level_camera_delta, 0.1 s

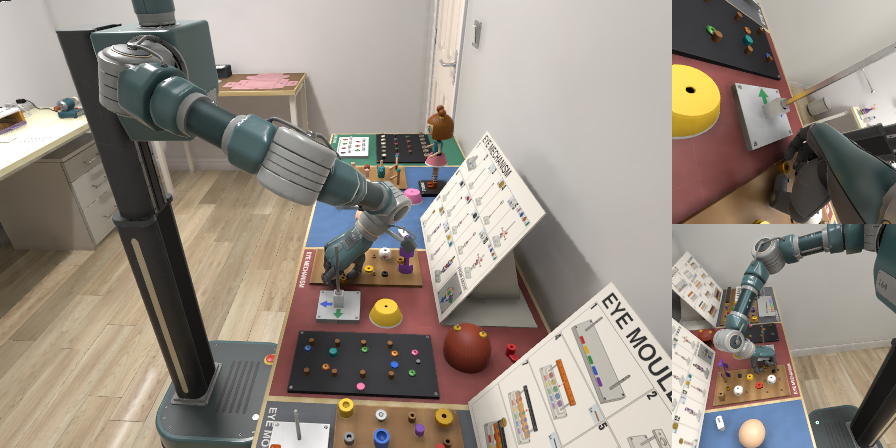R -8 619 761, -14 96 23, -85 0 -53, 11, tips 18 29 106, 18 66 107, 6 43 74, -10 40 66, -21 39 60. Base. Camera 615, -2 52 85, 100 4 0

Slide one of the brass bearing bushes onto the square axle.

R500500500500500500493t500505500i501495500m500500500r500500500l500500500 B500500500
